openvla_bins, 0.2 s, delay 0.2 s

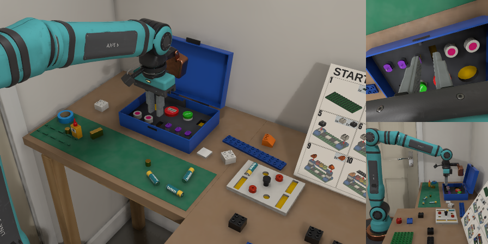R -77 -34 1244, 1 80 59, -81 -35 48, 20. Camera 1582, 0 -80 -59

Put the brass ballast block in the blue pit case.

84 138 133 128 142 139 59
